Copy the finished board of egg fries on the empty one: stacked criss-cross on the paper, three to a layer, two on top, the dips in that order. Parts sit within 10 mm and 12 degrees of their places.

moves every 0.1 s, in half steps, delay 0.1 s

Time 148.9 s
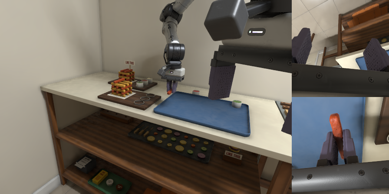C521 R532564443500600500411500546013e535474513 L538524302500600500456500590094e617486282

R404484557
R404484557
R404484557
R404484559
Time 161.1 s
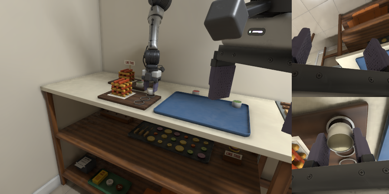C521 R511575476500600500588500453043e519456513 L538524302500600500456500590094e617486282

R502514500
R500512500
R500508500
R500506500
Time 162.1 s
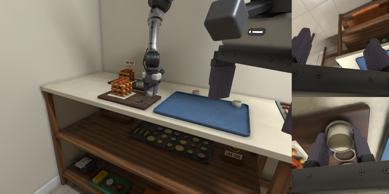C521 R511578476500600500588500453043e519458511 L538524302500600500456500590094e617486282

hold
hold
hold
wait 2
R500480500
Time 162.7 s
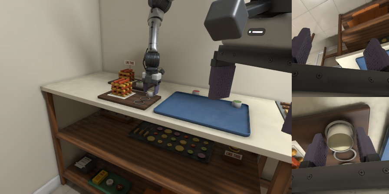C521 R511578476500600500588500453053e519458511 L538524302500600500456500590094e617486282

R506460501500500500505
R531452511
R564460519
R591480526
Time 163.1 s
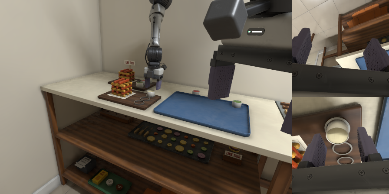C521 R515570477500600500588500453058e520454515 L538524302500600500456500590094e617486282

R604498529
R608506529
R606508529
R606508531
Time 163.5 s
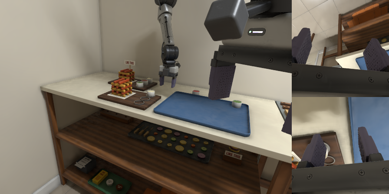C521 R537569483500600500588500453058e528452523 L538524302500600500456500590094e617486282

R606508529
R606508529
R606510529
R604508529
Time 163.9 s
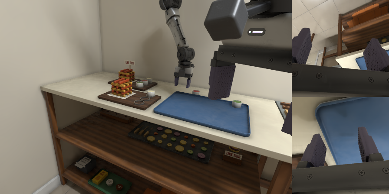C521 R560571490500600500588500453058e535455526 L538524302500600500456500590094e617486282

R598508528
R577506522
R554504514
R527502509
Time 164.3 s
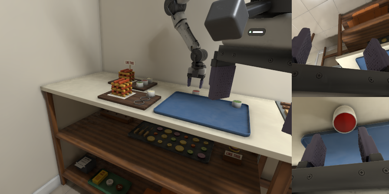C521 R578573495500600500588500453058e542460528 L538524302500600500456500590094e617486282

hold
R500500500
hold
R500504500
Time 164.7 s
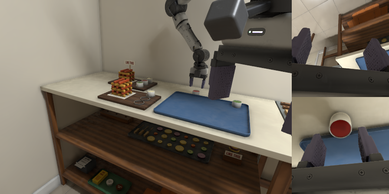C521 R581573496500600500588500453058e544461528 L538524302500600500456500590094e617486282

R500530500
R500556500500500500497
R502550498
R500526500
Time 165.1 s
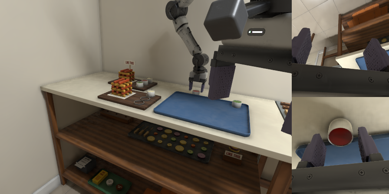C521 R581581496500600500588500453058e545466526 L538524302500600500456500590094e617486282

R498508502
R498502502500500500497
R500500500
R500498500500500500497
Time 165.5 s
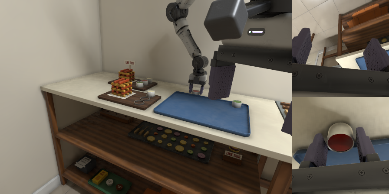C521 R581583496500600500588500453052e545468524 L538524302500600500456500590094e617486282

hold
R500500500500500500497
hold
R500500500500500500497
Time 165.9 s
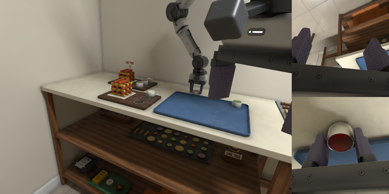C521 R581582496500600500588500453046e545468524 L538524302500600500456500590094e617486282

hold
R500500500500500500497
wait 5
R500482500
R496462498
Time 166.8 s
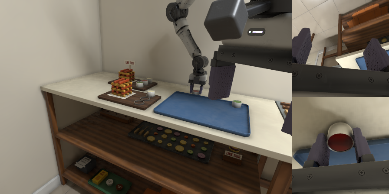C521 R581582496500600500588500453043e545468524 L538524302500600500456500590094e617486282

R475448491
R449446477
R424460466
R409478462
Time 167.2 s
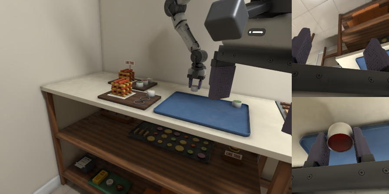C521 R575573493500600500588500453043e542460527 L538524302500600500456500590094e617486282

R405488458
R403490458
R403490458
R403490458
